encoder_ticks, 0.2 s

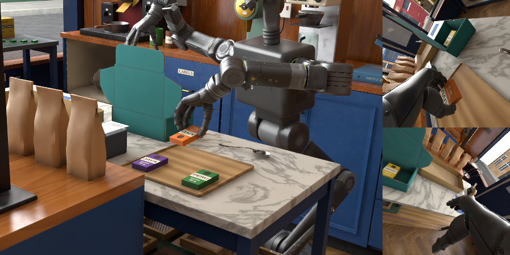R joints 44 93 8 120 96 -95 31, 364 -397 224, 0 0 -100, 100 0 0, 96, tips 15 -12 123, 21 106 124, 4 106 125, -13 107 122, -28 104 102. L joints 119 55 -104 88 121 -57 -59, 573 241 98, 27 5 -96, -18 98 0, 51, tips 15 -13 124, 21 -79 126, 4 -79 125, -13 -73 122, -28 -76 109. Torso joints 189. Base. Camera 1504 1506 603, -56 -77 -30, -81 58 5
2552,3101,2143,3418,3139,972,2400,96,15,-12,123,21,106,124,4,106,125,-13,107,122,-28,104,102,3396,2675,859,3053,3430,1397,1380,51,15,-13,124,21,-79,126,4,-79,125,-13,-73,122,-28,-76,109,189,0,0,2048

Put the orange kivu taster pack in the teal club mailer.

2553,3103,2143,3418,3139,972,2400,96,15,-12,123,21,106,124,4,106,125,-13,107,122,-28,104,102,3459,2719,829,3228,3359,1443,1544,36,16,-24,123,21,-72,125,4,-75,124,-13,-74,122,-28,-75,109,189,0,0,2048
